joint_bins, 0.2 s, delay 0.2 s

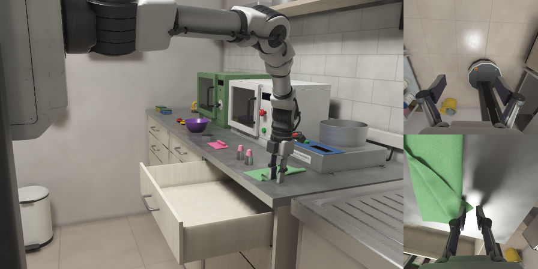R joints 113 77 63 -30 -37 24, 317 -777 896, 8 2 -100, -96 -25 -9, 22. L joints 127 0 100 0 -28 0, 563 248 1061, 0 0 -100, 0 -100 0, 96. Torso joints 826. Camera -584 -172 1276, 91 -35 -22, -35 -94 1

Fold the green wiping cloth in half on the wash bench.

130 129 128 125 126 130 0 128 128 128 128 128 128 255 128
